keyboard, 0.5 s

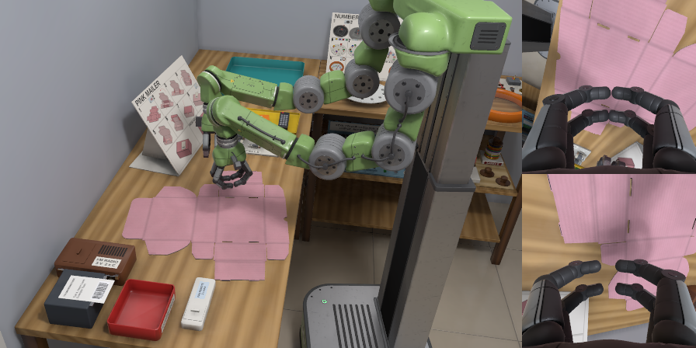R -132 960 1491, 1 97 -26, 1 -26 -97, 17, tips 18 -17 130, 18 16 130, -18 16 130, -18 -16 130. L -56 928 1293, 9 99 5, -94 10 -33, 0, tips 18 10 129, 18 -6 128, -18 -7 129, -18 7 129. Base. Camera 1070, 2 57 82, 100 -3 0

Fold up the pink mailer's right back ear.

R> a7 f2 s7 k1 L> d5 f6 s4 i1 q21 l1 z5
